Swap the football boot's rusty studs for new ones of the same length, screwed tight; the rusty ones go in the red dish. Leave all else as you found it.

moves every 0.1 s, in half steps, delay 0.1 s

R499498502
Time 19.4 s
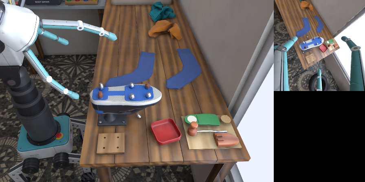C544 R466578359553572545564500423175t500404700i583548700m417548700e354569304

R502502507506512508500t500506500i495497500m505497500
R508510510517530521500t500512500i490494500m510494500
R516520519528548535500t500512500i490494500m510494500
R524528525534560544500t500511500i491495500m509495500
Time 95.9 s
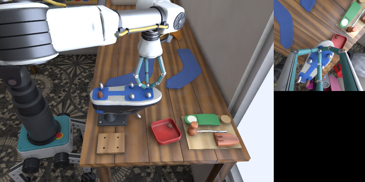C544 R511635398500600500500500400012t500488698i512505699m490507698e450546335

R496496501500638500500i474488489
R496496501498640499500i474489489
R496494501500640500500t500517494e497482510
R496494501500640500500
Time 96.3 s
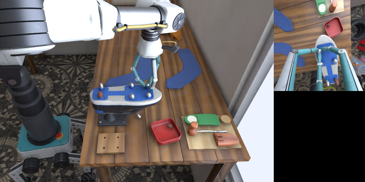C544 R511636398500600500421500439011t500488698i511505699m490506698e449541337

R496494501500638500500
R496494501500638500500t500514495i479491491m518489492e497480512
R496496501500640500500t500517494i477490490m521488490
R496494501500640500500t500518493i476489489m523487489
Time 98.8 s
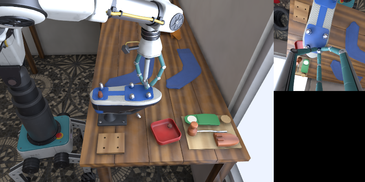C544 R511635398500600500502500600019t500484698i514508699m485508699e447533342

R498498501501362498500t500493501m496503500e508538477
R498498501501362498500t500496501
R498498501499360498500i501501500
R498498501498360499500e507532483
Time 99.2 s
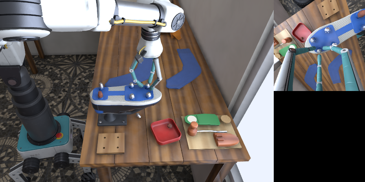C544 R511635398500600501429500570030t500478700i519510700m482511699e448538338

R497496503498360499500
R498498501500362500500
R498498501500362500500e505532483
R498498501500362500500
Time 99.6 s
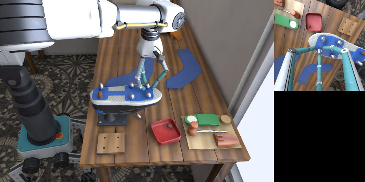C544 R511635398500600500400500507030t500478700i519511700m482511699e449541337

R498496501500360500500
R498496501500360500500
R498496501500360500500e503526488
R498496501500362500500
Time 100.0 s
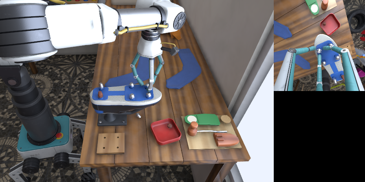C544 R511635398500600500434500425030t500478700i519511700m482511699e450546335

R498498501500362500500
R498498501500362500500e503526488
R495496503500360500500
R498498501500360500500
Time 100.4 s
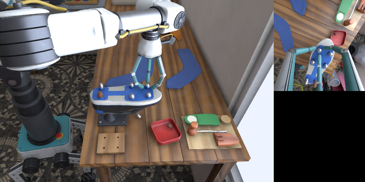C544 R511635398500600500509500400030t500478700i519511700m482511699e451549334

R498498501500360500500
R498498501500362500500e502520492
R498498501500362500500e499506496
R498498501500360500500
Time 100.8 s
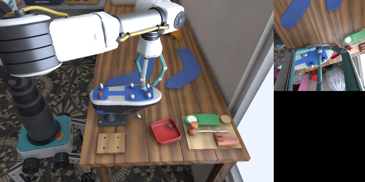C544 R511635398500600500572500431030t500478700i519511700m482511699e451551333

R498496501500368500500
R497496503500406500500
R498496501500450500500
hold
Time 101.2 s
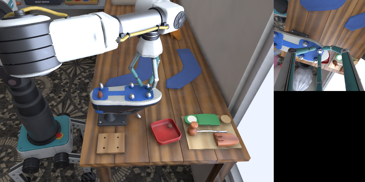C544 R511635398500600500600500492030t500478700i519511700m482511699e451551333

hold
R498498501
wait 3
R498500501
hold
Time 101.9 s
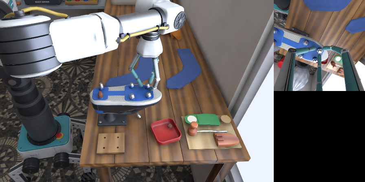C544 R511635398500600500600500496030t500478700i519511700m482511699e451551333

R498500501
hold
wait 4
R498498501500502500500
R498498501500504500500t500503500i497499500m502498500
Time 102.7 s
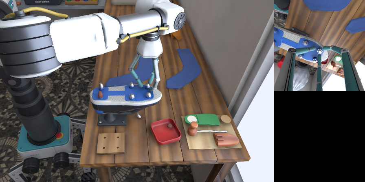C544 R511636398500600500600500495030t500478700i519511700m482511699e451551333

Rt500505500i496498500m504497500
R498496501500504500500t500505500i496497500
R498496501500504500500t500505500i496497500m504498500
R498496501500512500500t500504500i496497500m504498500
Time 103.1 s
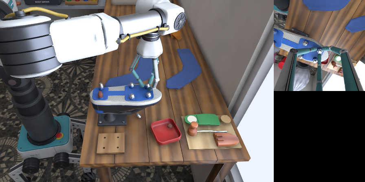C544 R511636398500600500600500493019t500484700i514508700m486508699e451551333

R497498503500548500500t500506498i493496498m507496498
R497498503500590500500t500512495i484491493m515491493e498496499
R498498501500622500500i484492493m515491493
R498496501500634500500t500511496i483492493m516490493
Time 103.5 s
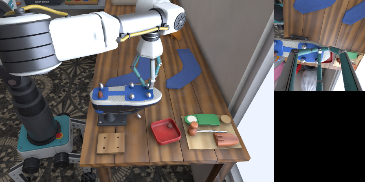C544 R511636398500600500592500462012t500488698i512505699m489507699e451550333

R498496501500638500500t500512496i482492493m516490493e497488503
R498496501498640499500
R498496501500642500500i481492493m516490493
R498496501500642500500e497488503
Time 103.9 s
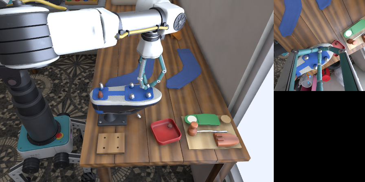C544 R511636398500600500526500404011t500488698i512504698m490507698e450547335

R498496501500640500500i482494493m516489493
R496496501500640500500
R496496501498640499500t500513495e498484508
R496496501498640499500t500515494i479492492m519488491
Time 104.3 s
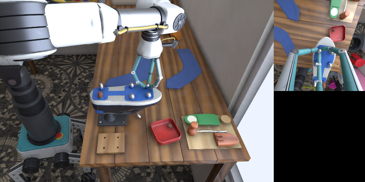C544 R511636398500600500447500415012t500488698i511505698m489506698e449543336

R496496501500640500500t500514495i481493493m518489492
R496496501500642500500t500516494i478491491m521488491
R496496501500642500500t500518493i476490490m524487489e497480512
R496496501500638500500t500520492i475489489m525486488
